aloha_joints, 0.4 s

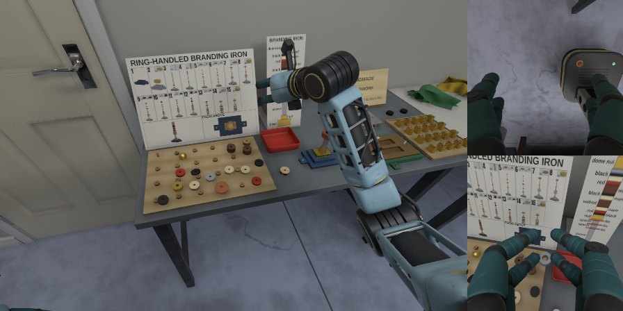R joints 41 26 -14 112 27 -86 104, 624 -216 1024, 84 14 -53, 18 -98 3, 13, tips 19 -14 131, 19 14 131, -19 15 131, -19 -15 131. L joints 85 114 -105 143 -105 76 -59, 251 370 788, 0 0 -100, 0 -100 0, 112, tips 19 66 131, 19 -66 131, -19 -66 131, -19 66 131. Torso joints 599. Base. Head -12 45. Camera 132 -16 1302, 69 -15 -71, -21 -98 0
[1.477, 1.989, -1.837, 2.504, -1.833, 1.332, -1.029, 1.00, 0.019, 0.066, 0.131, 0.019, -0.066, 0.131, -0.019, -0.066, 0.131, -0.019, 0.066, 0.131, 0.720, 0.446, -0.240, 1.952, 0.473, -1.493, 1.814, 0.11, 0.019, -0.014, 0.131, 0.019, 0.014, 0.131, -0.019, 0.015, 0.131, -0.019, -0.015, 0.131, 0.599, 0.000, 0.000, 0.000, -0.208, 0.784]

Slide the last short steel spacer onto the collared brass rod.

[1.478, 1.989, -1.835, 2.505, -1.832, 1.335, -1.028, 1.00, 0.019, 0.066, 0.131, 0.019, -0.066, 0.131, -0.019, -0.066, 0.131, -0.019, 0.066, 0.131, 0.739, 0.629, 0.048, 1.896, 0.866, -1.572, 1.531, 0.12, 0.019, -0.014, 0.131, 0.019, 0.015, 0.131, -0.019, 0.009, 0.129, -0.019, -0.009, 0.129, 0.599, 0.000, 0.000, 0.000, -0.207, 0.784]
